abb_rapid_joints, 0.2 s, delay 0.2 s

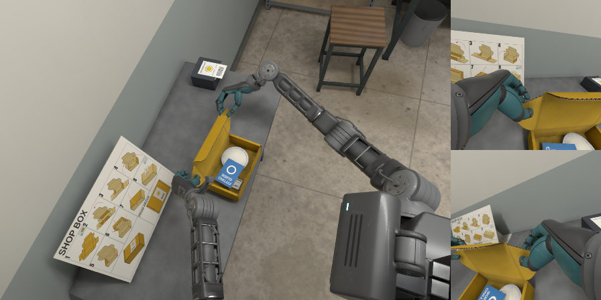R joints 35 41 8 63 85 -77 4, 634 -462 967, 9 81 -57, 99 -10 1, 14, tips 16 34 123, 21 62 124, 4 65 125, -13 66 122. L joints 88 5 -97 69 54 -39 102, 660 -183 970, 5 -64 -76, -100 -8 0, 20, tips 15 -30 124, 21 -65 125, 4 -65 125, -13 -66 121. Torso joints 297. Base. Camera 338 133 1973, 22 -40 -89, -94 -34 -8
T_ROB_R: MoveAbsJ [34.9,41.2,7.6,63.2,84.9,-76.9,3.7], vmax, fine, tool0;
T_ROB_R: g_MoveTo 14.4;
T_ROB_R: Set_thumb [15.9,34.2,122.7];
T_ROB_R: Set_index [20.9,62.1,124.4];
T_ROB_R: Set_middle [3.8,65.2,124.6];
T_ROB_R: Set_ring [-12.9,65.7,122.0];
T_ROB_L: MoveAbsJ [87.9,5.1,-97.0,69.3,54.2,-39.3,102.1], vmax, fine, tool0;
T_ROB_L: g_MoveTo 20.3;
T_ROB_L: Set_thumb [15.2,-29.9,124.0];
T_ROB_L: Set_index [20.6,-65.1,124.8];
T_ROB_L: Set_middle [4.3,-65.3,125.1];
T_ROB_L: Set_ring [-12.8,-65.9,121.4];
Set_torso [297.2];
Set_base [0.0,0.0,0.0];

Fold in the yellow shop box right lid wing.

T_ROB_R: MoveAbsJ [34.8,41.2,7.6,63.2,84.9,-76.9,3.6], vmax, fine, tool0;
T_ROB_R: g_MoveTo 12.3;
T_ROB_R: Set_thumb [16.0,36.9,122.6];
T_ROB_R: Set_index [21.0,60.4,124.4];
T_ROB_R: Set_middle [3.8,62.6,125.0];
T_ROB_R: Set_ring [-12.9,62.7,122.1];
T_ROB_L: MoveAbsJ [87.9,5.2,-97.0,69.4,54.1,-39.4,102.2], vmax, fine, tool0;
T_ROB_L: g_MoveTo 13.6;
T_ROB_L: Set_thumb [14.4,-31.3,123.7];
T_ROB_L: Set_index [20.6,-64.6,124.8];
T_ROB_L: Set_middle [4.2,-62.8,125.2];
T_ROB_L: Set_ring [-12.8,-62.9,121.4];
Set_base [-0.1,0.0,0.0];
